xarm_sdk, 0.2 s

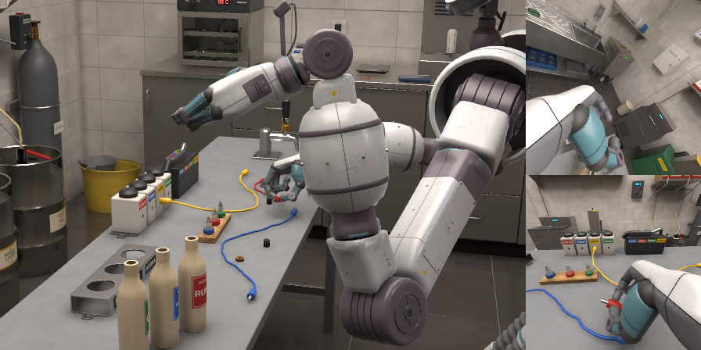R 717 -213 848, 4 53 -85, 100 -5 2, 2, tips 24 42 134, 27 72 137, 9 56 78. L 477 661 1304, 90 -20 -39, -10 -96 27, 20, tips 24 -30 133, 25 -87 135, 9 -54 93. Base. Camera -229 1807 1586, 42 -86 -28, -89 -45 1
right.set_servo_cartesian([717.2, -213.5, 848.2, 178.7, -32.0, 87.9])
right.set_gripper_position(13)
right.move_thumb(23.8, 41.8, 133.9)
right.move_index(27.2, 71.7, 136.9)
right.move_middle(8.7, 56.2, 78.4)
left.set_servo_cartesian([476.9, 660.8, 1304.2, 145.3, -61.3, 25.5])
left.set_gripper_position(144)
left.move_thumb(24.0, -30.0, 133.3)
left.move_index(25.2, -86.6, 135.2)
left.move_middle(8.6, -54.4, 92.8)
base.move(0.0, 0.0, 0.0)

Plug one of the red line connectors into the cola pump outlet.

right.set_servo_cartesian([727.7, -212.7, 841.4, 177.8, -26.9, 94.4])
right.set_gripper_position(0)
right.move_thumb(27.6, 64.8, 120.9)
right.move_index(31.6, 48.9, 121.8)
right.move_middle(8.7, 56.2, 78.5)
left.set_servo_cartesian([477.6, 661.0, 1303.8, 145.3, -61.3, 25.5])
left.set_gripper_position(143)
left.move_thumb(23.9, -29.9, 133.3)
left.move_index(25.2, -86.8, 135.3)
left.move_middle(8.1, -54.1, 93.6)
base.move(0.1, 0.0, 0.0)
